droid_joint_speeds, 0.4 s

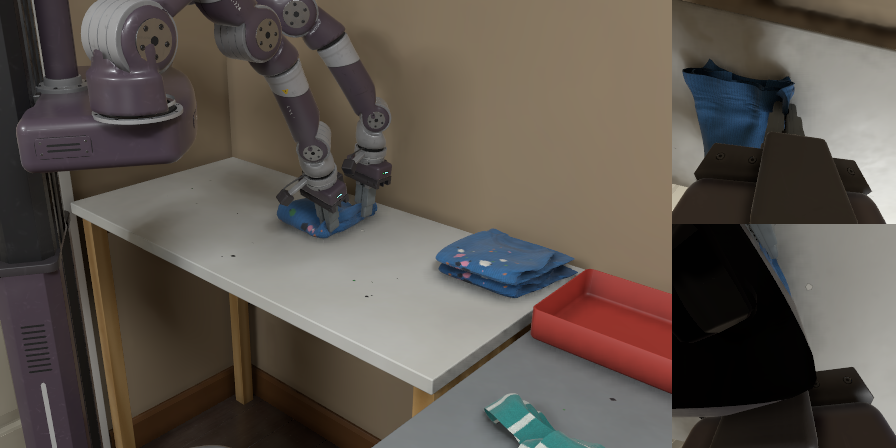R joints -37 50 76 26 56 10 -48, 421 122 27, 22 35 -91, 54 -82 -19, 9. L joints -2 72 28 49 -10 35 44, 517 192 21, -7 10 -99, 54 -83 -12, 7. Torso joints 848. Base. Camera 92 -1283 624, 22 90 -38, 97 -24 0

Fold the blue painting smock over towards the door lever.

[0.00, 0.00, 0.00, 0.00, 0.00, 0.00, 0.00, 1.00, 0.01, 0.00, 0.00, 0.00, 0.00, 0.00, -0.01, 1.00, 0.000, 0.000, 0.000, 0.000]
